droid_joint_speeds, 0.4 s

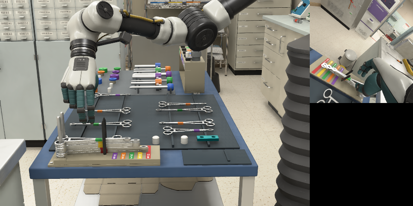R joints 41 36 60 56 -82 -51, 559 -465 114, -1 0 -100, 81 58 0, 24, tips 14 27 124, 24 67 125, 6 66 125, -10 40 64, -22 39 58. Torso joints 425. Base. Camera 1182 181 426, -77 -56 -31, -58 81 -1

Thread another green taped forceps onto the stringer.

[-0.98, 0.42, 1.12, -0.17, 0.53, 1.63, 0.75, 0.000, 0.000, 0.000, 0.000, 0.000, 0.000, 0.003, -0.001, -0.001, 0.000, 0.000, 0.005, 0.000, 0.000, 0.004, 0.000, 0.000, 0.000, 0.000]
